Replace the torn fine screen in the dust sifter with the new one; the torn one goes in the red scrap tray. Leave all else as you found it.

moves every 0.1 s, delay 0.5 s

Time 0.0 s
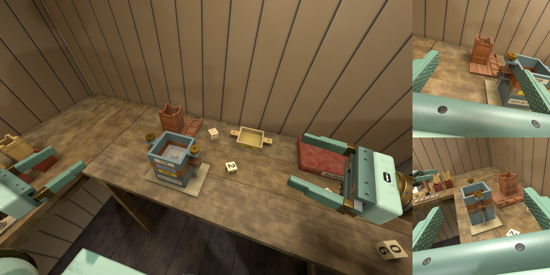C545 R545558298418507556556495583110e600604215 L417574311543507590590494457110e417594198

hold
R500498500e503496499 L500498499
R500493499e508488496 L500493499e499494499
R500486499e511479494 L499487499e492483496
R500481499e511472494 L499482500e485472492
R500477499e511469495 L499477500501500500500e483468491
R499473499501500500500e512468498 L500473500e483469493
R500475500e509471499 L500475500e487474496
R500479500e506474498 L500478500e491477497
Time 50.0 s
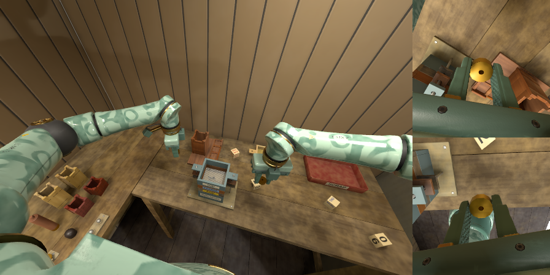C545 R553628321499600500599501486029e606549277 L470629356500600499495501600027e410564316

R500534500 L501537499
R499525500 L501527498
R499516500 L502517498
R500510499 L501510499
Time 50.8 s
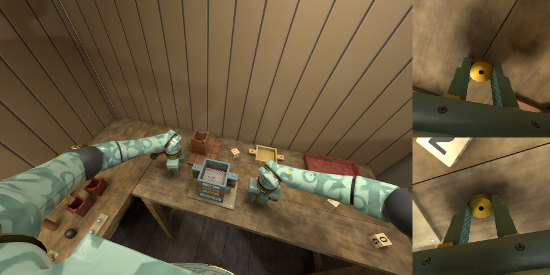C545 R556666320500600500594500467029e597572274 L467668357499600499504501600027e421582311

hold
hold
L500500500
hold
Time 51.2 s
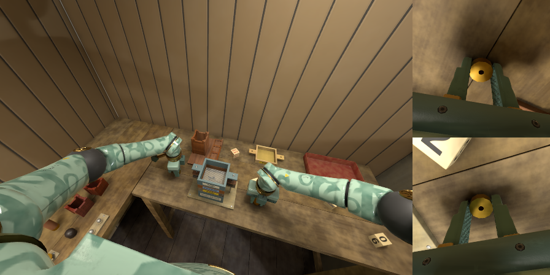C545 R555668320500600500595500468029e596574274 L467670358500600499504501600027e422583311

hold
hold
L500499500
hold
hold
hold
R500500500500500500521 L500500499500500500523
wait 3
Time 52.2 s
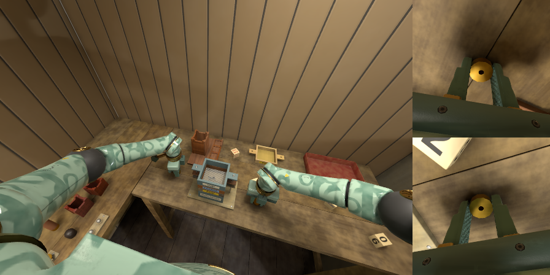C545 R555668320500600500595500468029e596574274 L467670357499600499504501600027e422583311

L500499500
hold
R500498500 L500498500
R500492500 L500492500
R500484499500501500500 L500482500500500500497
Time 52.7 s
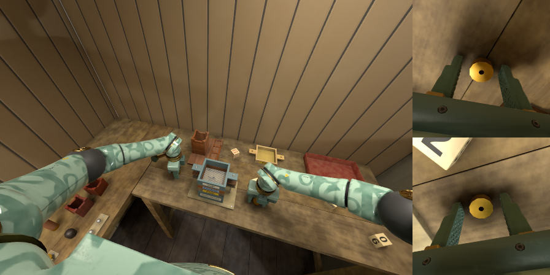C545 R555669320500600500595500468050e596574274 L467670357499600499504501600050e422583311

R500474499500502500500 L501468499
R500467499500507500500 L502457497500501499500
R500464500500521500500 L505449495499502497500
R499465500500535501500 L508446493498504496497
R500472500500542501500 L511445491498505495500
R500478500499545500500 L515447487498506493500
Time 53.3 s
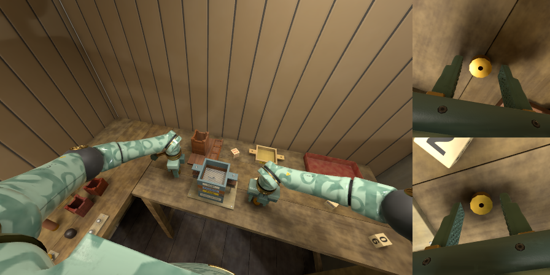C545 R555665320500600500594500467050e598572274 L467666358499600499504501600047e420581311

R499480499499546500500 L524454480498506492500
R500481499500544500500 L532464472498507492495
R500483499500540500500 L538475466498507492500
R500485500500533500500 L542486463498507492500
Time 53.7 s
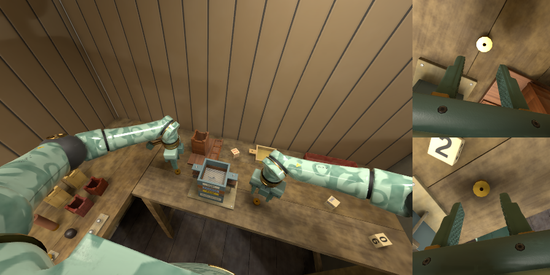C545 R555650320499600501580501440050e603565274 L469645356503600499507501600044e412572313

R500489500500524500500 L544494461498506493500
R500493500500516500500 L543498462498506493497
R500497499499508500500 L540501465499505493500
L534503470499504494500
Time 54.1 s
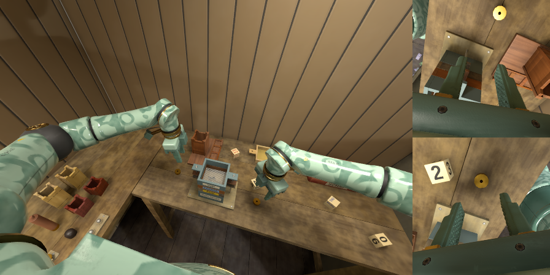C545 R555641320500600501526501403050e606565272 L479626348513599496516502599039e408566314

L523507480500503496500
L512509488500502498500
L504506495
hold
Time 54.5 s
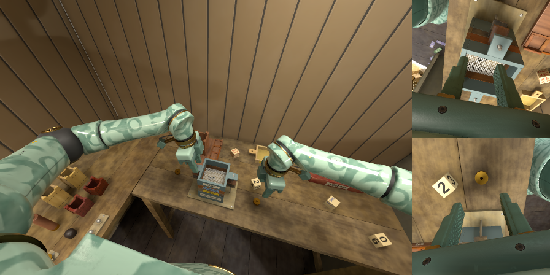C545 R555636320500600501487501401050e607565271 L497622331523597492526502597036e414570315

L500500500
L500499500
hold
hold
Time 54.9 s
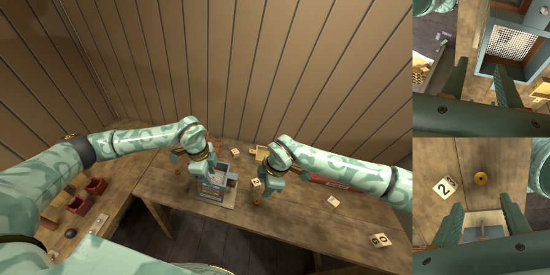C545 R555636320500600500485500401050e607565271 L507624322528595490530501595036e419575315

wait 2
L500506499500500499500
L501514499
L501523500
L501530500
L500531499
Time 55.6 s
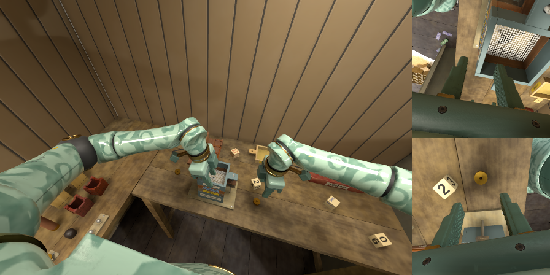C545 R555636320500600500485500401050e607565271 L507625321529595490530501595036e420576315

L499527499
L499520500
L500513500
L500506499
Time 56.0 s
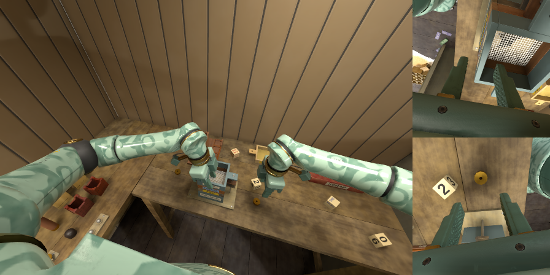C545 R555636320500600500485500401050e607565271 L508631321529595490530501595036e420578313

hold
hold
L500499500500500500464
hold
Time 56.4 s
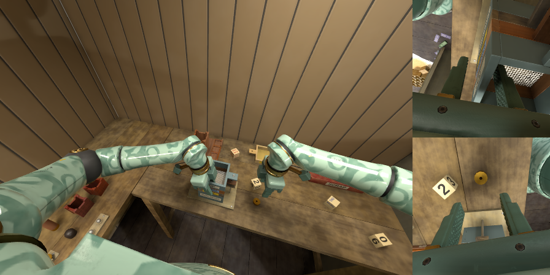C545 R555636320500600500485500401050e607565271 L508642321530595490530501595036e421584310

hold
hold
hold
hold
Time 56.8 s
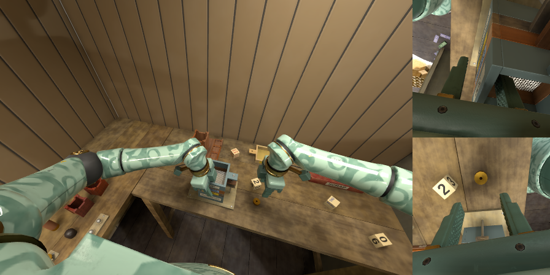C545 R555636320500600500485500401050e607565271 L508644321530595490530501595036e421584309

L500493499
L500485499
L500474499
R499498499 L500466499500500499500
R495493500501500501500 L498457500
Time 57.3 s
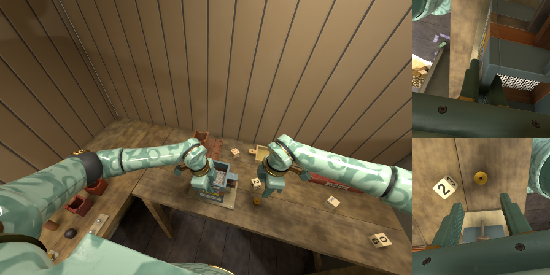C545 R555636320500600500485500401050e607565271 L508644321530595490530501595008e421584309

R489487500501501503496 L493452501
R478480500501502505500 L477464506
R466477501502503507497 L460482511
R455480503502503509500 L450493514
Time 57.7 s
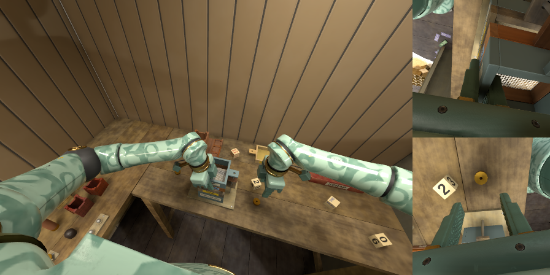C545 R555636320500600500485500401050e607565271 L508634321530595490530501595008e420580312

R448485503502504509497 L447498514
R446491503502504509500 L448499514
R445496502502503509497 L448499514
R445500503502503509500 L448499514
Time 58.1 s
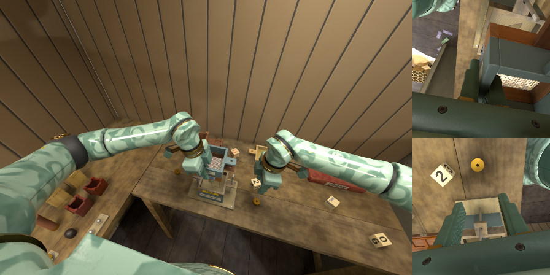C545 R548630320494600502483501401043e606564272 L501620323530595490530501595008e415574314

R448504503502503509500 L448500514
R460515502501503507500 L453499513
R474526500501502505500 L459499510
R489526500 L471499508
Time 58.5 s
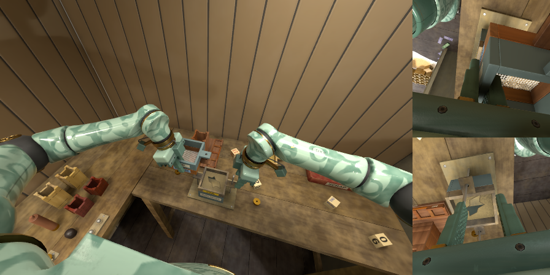C545 R526624322481598505478501403037e598567277 L479619330530595489530501595008e398567307

R498519500 L481499505
R501510499 L491499502
hold
hold
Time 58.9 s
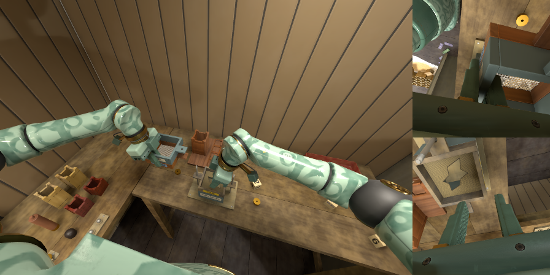C545 R507628323471595508474500404037e585574280 L458620336531595489530501595008e385560298

R501500500 L500499499
R501501500 L500499500501500500500
R500508500
R500516500501501500500
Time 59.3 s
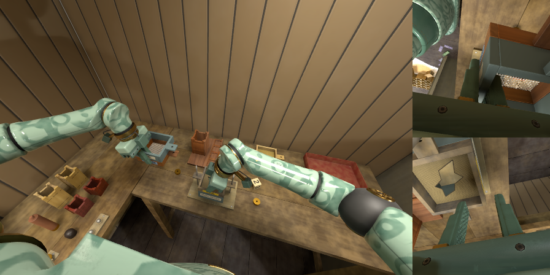C545 R504635323470595508473500404037e581579278 L450619338530595489530501595008e381557294

R500525500
R500529500e493510496
R500524499500500499500e494507497
R500515499
R500507499 L500499499
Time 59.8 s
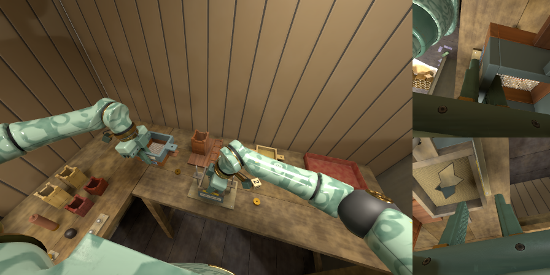C545 R505638323470595509473500404037e581580278 L450619338530595490530501595008e381557294

hold
hold
R501499500500500500463
hold
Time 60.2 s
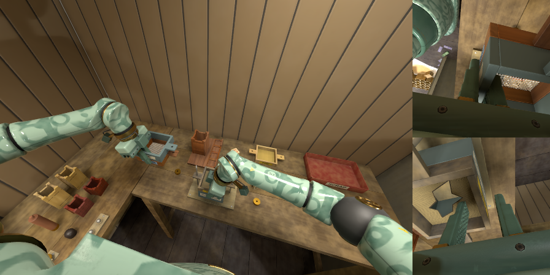C545 R504648323470595509472501404037e579584276 L450619338530595490530501595008e381557294

R500500500
hold
hold
hold
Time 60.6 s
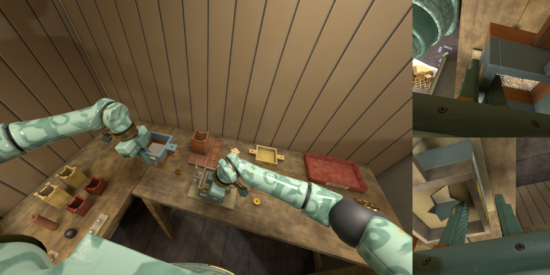C545 R504650323470595509472501404035e578585275 L450619338530595490530501595008e381556294

R500493500
R500485500
R500474500
R500465499
R500455499
R502450499
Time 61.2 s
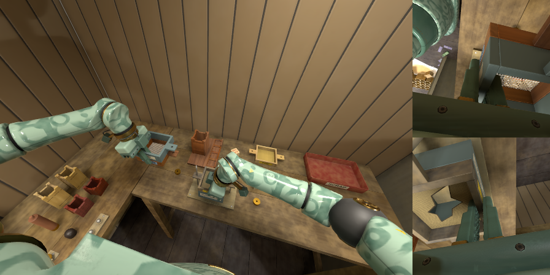C545 R505650324470595509472501404007e578585275 L450619338530595490530501595008e381557294

R512454496500501500500
R525463492500503500500
R539479487499504500500
R549493484499505500500
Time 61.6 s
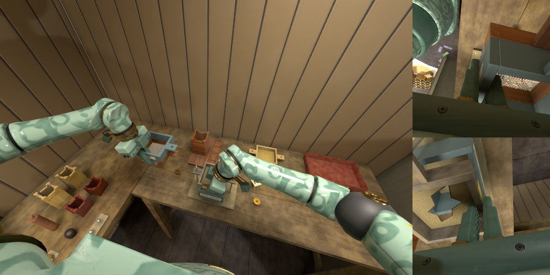C545 R505639324470595510472501404007e581580278 L450619338530595490530501595008e381556294

R553500483500505500500
R553501483500505500500
R553500483499505500500
R553501483499505499500
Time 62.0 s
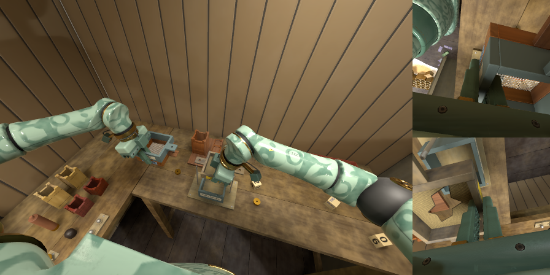C545 R510620322471595511470502405007e589571280 L450619338530595490530501595008e381557294

R553501483499505499500
R554501483499505499500e532487460
R554500483500505500500e530484458
R553500483500505500500
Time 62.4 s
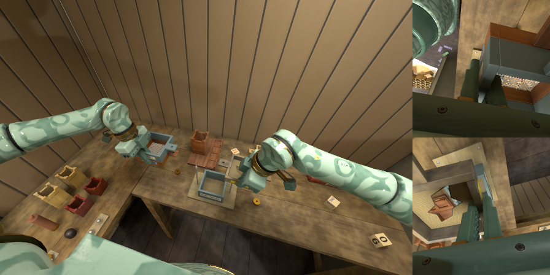C545 R531618315471595513463501407007e608570268 L450619338530595490530501595008e381556294

R553500483500505500500
R553500483500505499500
R552500483500505499500
R552499484500506500500
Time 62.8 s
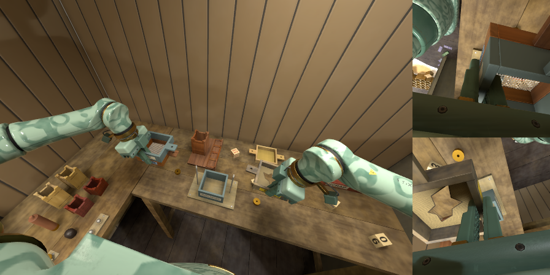C545 R554619308473595514456501410007e623566251 L450619338530595490530501595008e381557294

R553500483500506500500
R553499483500505499500
R553500483500505499500
R552500484500505500500
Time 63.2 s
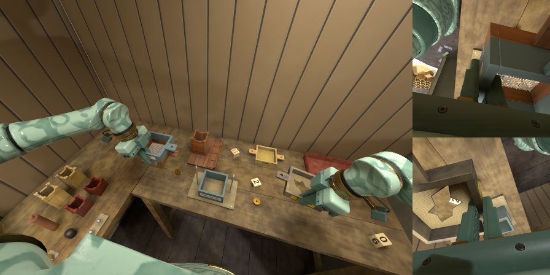C545 R577619300474595516450501414007e632560232 L450619338530595490530501595008e381557294

R552500484500505500500
R553499483500505500500
R552499483500505500500
R552499483500506499500
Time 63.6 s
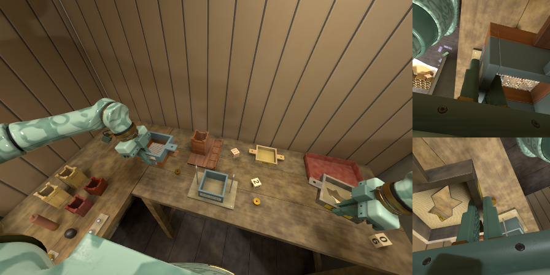C545 R600619293475595518443501418007e636552215 L450619338530595490530501595008e381557294

R552499483500506499500
R552500484500505500500
R548500485500505500500
R541500487500504500500
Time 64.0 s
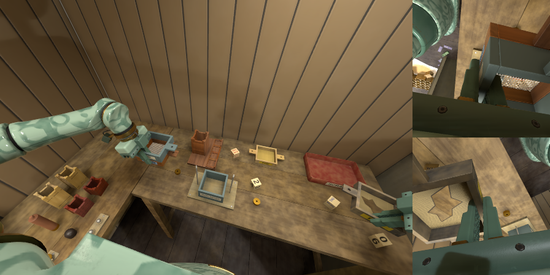C545 R623619286476595520437501422007e636545205 L450619338530595490530501595008e381557294

R531499490500503499500
R520499493500502499500
R509499496
R502500499
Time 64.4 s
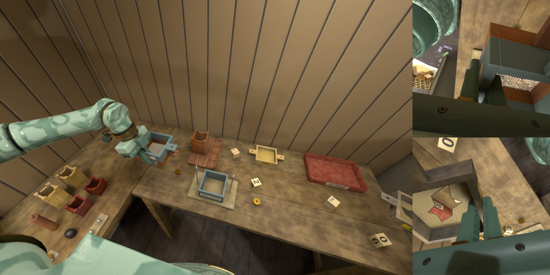C545 R646619278478595522431501428007e636543202 L450619338530595490530501595008e381557294

hold
hold
B500500501
B500496508
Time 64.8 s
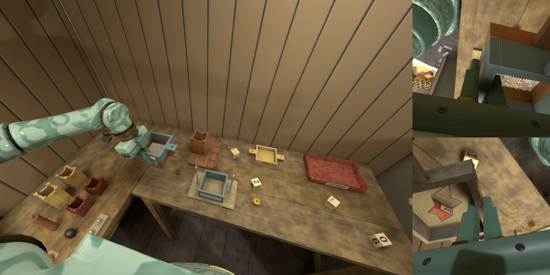C545 R660619274479595523427501431007e636543202 L450619338530595490530501595008e381557294

B500488520
B500480535
B500473548
B500468559
B500463567
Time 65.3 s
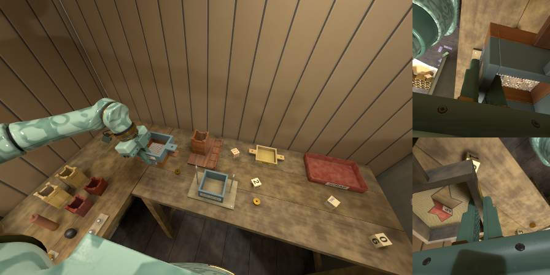C545 R661619274479595523427501431007e636543202 L450619338530595490530501595008e381557294

R500499500 B501461571
B501460572
B501461571
B500464566
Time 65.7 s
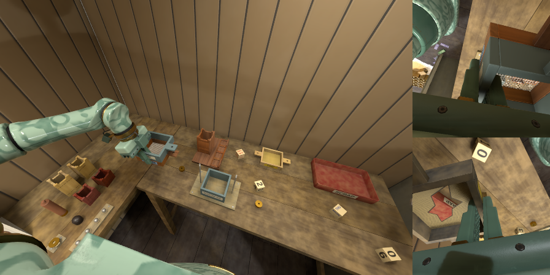C545 R661619274479595523427501431007e636543202 L450619338530595490530501595008e381557294

B500468558
B500473547
B500481534
B500489520
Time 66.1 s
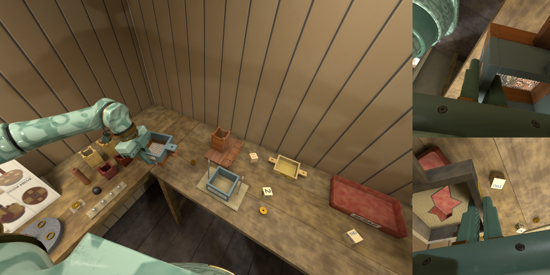C545 R661619274479595523427501431007e636543203 L450619338530595490530501595008e381557294

hold
hold
hold
hold
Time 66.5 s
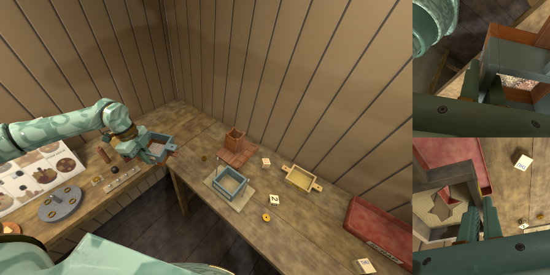C545 R661619274479595523427501431007e636543203 L450619338530595490530501595008e381557294

hold
R500507500
R499516500
R500527500
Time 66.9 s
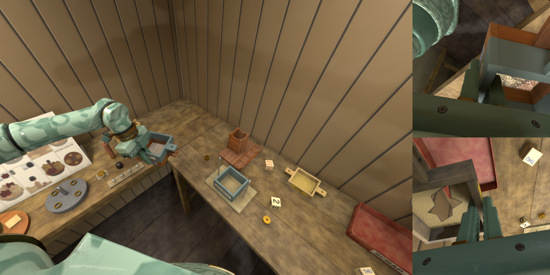C545 R661619274479595523427501431007e636543202 L450619338530595490530501595008e381557294

R500536500
R500544500
R500547501
R500545500
